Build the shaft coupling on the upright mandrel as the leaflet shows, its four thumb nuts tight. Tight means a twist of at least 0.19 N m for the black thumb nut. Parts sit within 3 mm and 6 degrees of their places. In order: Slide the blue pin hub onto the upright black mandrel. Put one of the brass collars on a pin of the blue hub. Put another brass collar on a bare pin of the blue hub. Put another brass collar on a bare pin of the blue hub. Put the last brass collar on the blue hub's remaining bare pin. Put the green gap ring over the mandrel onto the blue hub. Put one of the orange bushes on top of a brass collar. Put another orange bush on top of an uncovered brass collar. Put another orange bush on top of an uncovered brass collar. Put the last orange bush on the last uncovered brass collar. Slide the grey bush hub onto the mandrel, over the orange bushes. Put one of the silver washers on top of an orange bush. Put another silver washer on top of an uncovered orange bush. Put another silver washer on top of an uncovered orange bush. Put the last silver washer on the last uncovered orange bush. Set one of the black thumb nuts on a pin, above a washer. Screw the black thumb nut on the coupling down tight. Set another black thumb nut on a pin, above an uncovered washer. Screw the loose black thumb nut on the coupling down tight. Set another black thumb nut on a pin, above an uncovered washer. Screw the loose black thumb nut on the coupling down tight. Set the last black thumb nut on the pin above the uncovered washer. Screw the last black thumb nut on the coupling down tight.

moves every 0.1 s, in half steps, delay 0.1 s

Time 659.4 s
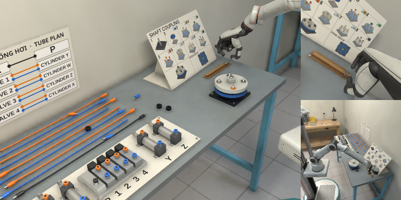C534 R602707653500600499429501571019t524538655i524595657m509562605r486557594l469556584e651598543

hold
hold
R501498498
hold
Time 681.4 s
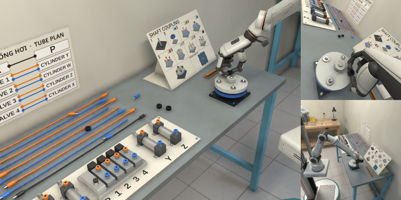C534 R590698591500600500400500508003t513548655i536581656m509563599r486559588l469559579e653576514

Rt511505497i494496497
Rt511506497i494495497
Rt510507497i495494497
Ri497493497
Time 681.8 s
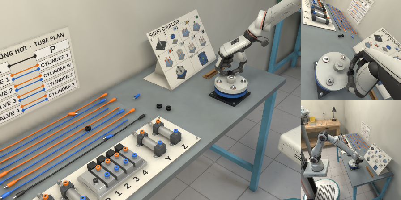C534 R590698591500600500400500508009t522544654i529585656m509563599r486559588l469559579e653576514

Rt503500500i498501500
Rt502497500i499504500
Rt501496500i499504500
Rt496497499i502503499
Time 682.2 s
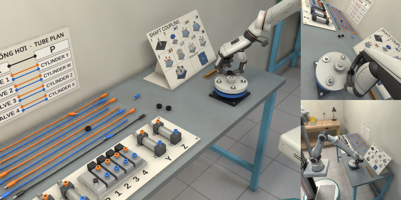C534 R590698591500600500400500508011t526542655i526587656m509563599r486559588l469559579e653576514

Rt490500500i509500500
Rt485504500i514496500
Rt485506500i513494500
Rt492507499i507493499
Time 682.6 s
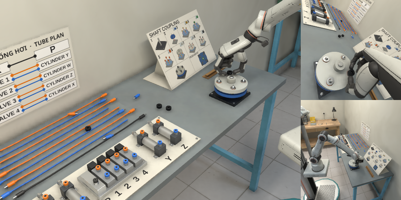C534 R590698591500600500400500508012t514542654i537587656m509563599r486559588l469559579e653576514

Rt500508499i500493498
Rt505509498i495491497
Rt507507499
Rt507505499i496495498
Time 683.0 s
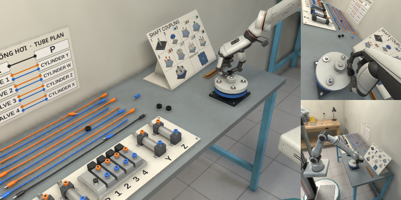C534 R590698591500600500400500508001t510549654i539580655m509563599r486559588l469559579e653576514

Ri495496498
R501500498t508504498i494496498
Rt509504497i493496497
Rt511504497i494496497
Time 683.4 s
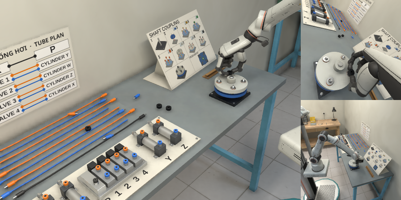C534 R590698591500600500400500508004t514547655i535582656m509563599r486559588l469559579e653576514

Rt511506497i494495497
Rt510507497i495495497
Rt508507497i496494497
Rt504500500i497500500
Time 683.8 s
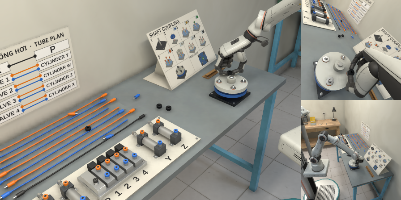C534 R589698592500600500400500508009t522544655i528585656m509563599r486559588l469559579e653576514

Rt503498500i499503500
Rt502496500i500505500
Rt499497499i501504499
Rt492498500i506501500
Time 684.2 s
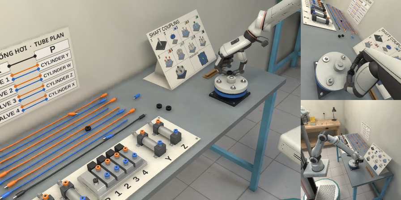C534 R590698591500600500400500508013t527542655i525588656m509563599r486559588l469559579e653576514

Rt486502500i512497500
Rt484505500i514494500
Rt490507500i510494500
Rt497508499i502493499
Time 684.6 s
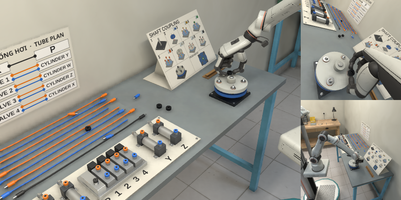C534 R590698591500600500400500508010t511543654i539585656m509563599r486559588l469559579e653576514

Rt504509499i497492498
Rt506509498i494491497
Rt507506499i496494498
Rt507505498i496495498
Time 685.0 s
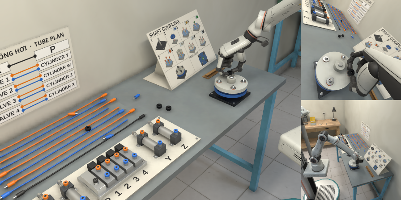C534 R590698591500600500400500508002t511549654i539580655m509563599r486559588l469559579e653576514

Rt508504498i495496497
Rt509504497i494496497
Rt510505497i493496497
Rt510505497i493496497
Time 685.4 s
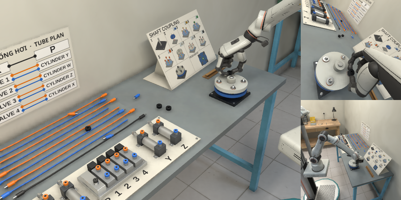C534 R589698592500600500400500508006t515546655i535582656m509563599r486559588l469559579e653576514

Rt510506497i494495497
Rt509507497i495494497
hold
Rt503499499i498501499
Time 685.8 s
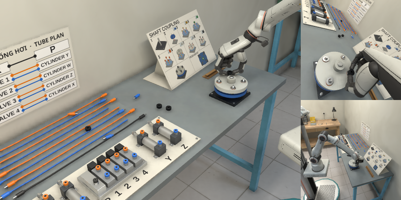C534 R589698592500600500400500508009t524544655i526585656m509563599r486559588l469559579e653576514

Rt502496499i499505499
Rt501496499
Rt495497500i504503500
Rt488501500i510499500
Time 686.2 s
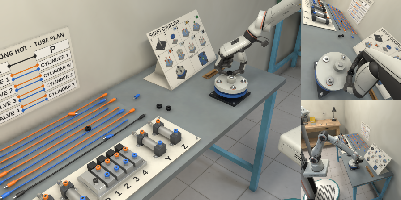C534 R590698591500600500400500508014t527540654i525589655m509563599r486559588l469559579e653576514

Rt484505500i514495500
Rt487506500i512494500
Rt495507500i506493500
Rt502508499i499492498
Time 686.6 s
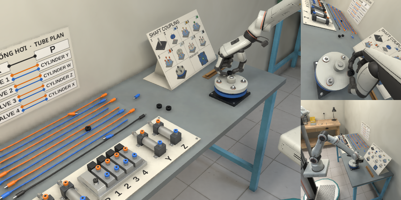C534 R589698591500600500400500508008t509545654i540584656m509563599r486559588l469559579e653576514

Rt506509498i495491497
Rt507507499i495493498
Ri495495498
Rt507505498
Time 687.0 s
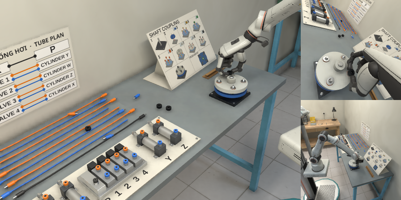C534 R590698591500600500400500508002t512548655i539580656m509563599r486559588l469559579e653576514

Rt508504498i494496497
Rt510504497i494496497
Rt511505497i493496497
Rt511506496i494495496
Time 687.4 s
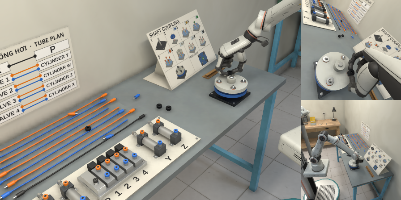C534 R590698591500600500400500508006t515546655i534583656m509563599r486559588l469559579e653576514

Rt509507496i494494496
Rt508508497
Rt504500500i498500500
Rt502497500i499503500
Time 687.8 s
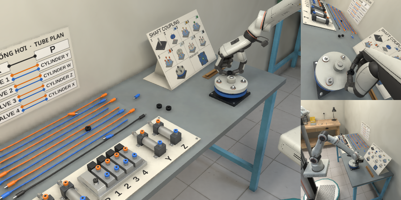C534 R589698592500600500400500508009t525544654i525585656m509563599r486559588l469559579e653576514

Rt501496500i499505500
Rt498497499i502503499
Rt491499500i508501500
Rt485503500i513497500
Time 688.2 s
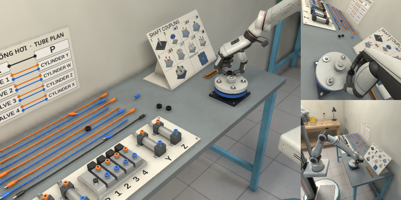C534 R590698591500600500400500508015t525540654i526589656m509563599r486559588l469559579e653576514

Rt485506500i514494500
Rt491507499i508494499
Rt499508499i501493499
Rt505509499i496492498
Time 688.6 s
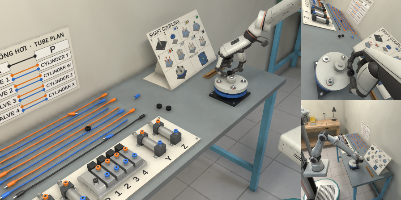C534 R589698591500600500400500508006t509546654i541583656m509563599r486559588l469559579e653576514

Rt506509498i495491497
Rt507506499i496494498
Rt507505498i495495497
Rt508504498i494496497
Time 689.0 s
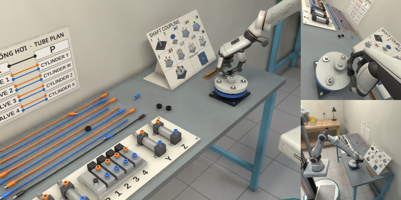C534 R590698592500600500400500508002t512549655i539580656m509563599r486559588l469559579e653576514

Rt509504498i493496497
Rt510504497i493496497
Rt511505497i494495497
Rt511506497i495494497
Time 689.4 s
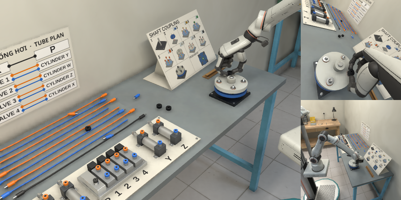C534 R589698591500600500400500508007t518545655i531584656m509563599r486559588l469559579e653576514

Rt509508497i496494497
Rt507508497
Rt502499499i498502499
Rt501496499i499505499
